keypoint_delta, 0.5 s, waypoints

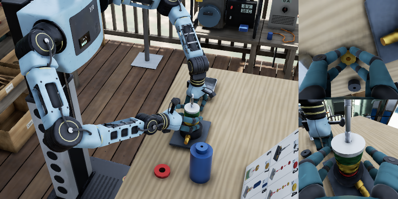R 120 917 1046, 75 36 56, 60 0 -80, 74, tips 18 -45 131, 19 45 131, -19 45 131, -19 -45 131. L 161 1002 1197, 0 100 0, -71 0 -71, 4, tips 20 10 130, 19 -11 130, -19 -11 130, -19 11 130. Base. Camera 1017, -2 62 78, 100 4 0

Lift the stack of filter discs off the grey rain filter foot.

R500500500518500476482500524t500515499i500482499m500482499r500517499 L500500500447501446555501554t499540500i500460500m500464501r500535500 B500500500
